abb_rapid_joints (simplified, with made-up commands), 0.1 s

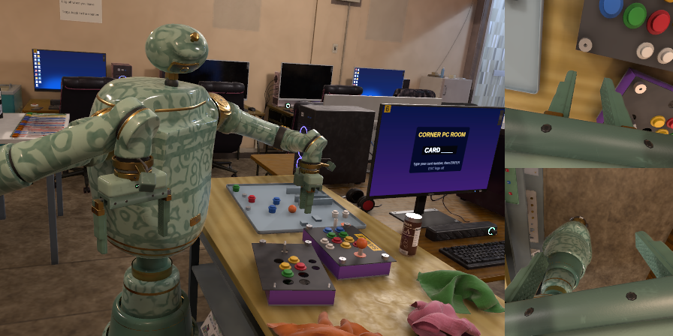R joints -41 77 70 131 158 -146 114, 274 -436 1111, 0 1 -100, -40 -92 -1, 110. L joints 60 55 -58 120 117 -125 -39, 403 259 973, 0 -1 -100, 64 -76 1, 32. Torso joints 361. Base. Camera 742 -1028 1463, -37 89 -27, 91 40 7
T_ROB_R: MoveAbsJ [-40.9,77.2,69.8,131.1,157.6,-146.4,114.0], v10, fine, tool0;
T_ROB_R: g_MoveTo 110.0;
T_ROB_L: MoveAbsJ [59.6,55.4,-57.6,119.9,117.3,-124.8,-39.0], v10, fine, tool0;
T_ROB_L: g_MoveTo 31.6;
Set_torso [361.1];
Set_base [0.0,0.0,0.0];

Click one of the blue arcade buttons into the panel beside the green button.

T_ROB_R: MoveAbsJ [-40.9,77.2,69.9,131.2,157.6,-146.5,114.1], v10, fine, tool0;
T_ROB_L: MoveAbsJ [55.5,65.4,-54.5,122.4,116.4,-119.1,-38.8], v400, fine, tool0;
Set_base [-0.1,0.0,0.0];
